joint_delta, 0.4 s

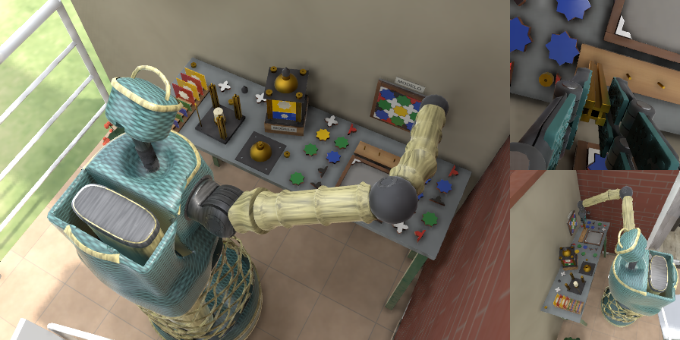R joints 161 57 -1 97 -59 -66 7, 649 -642 155, 0 0 -100, 1 100 0, 19. Torso joints 617. Base. Camera -401 -694 1678, 40 29 -87, 49 -87 -6

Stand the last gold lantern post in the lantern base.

R553477510508526445509489 B500500500
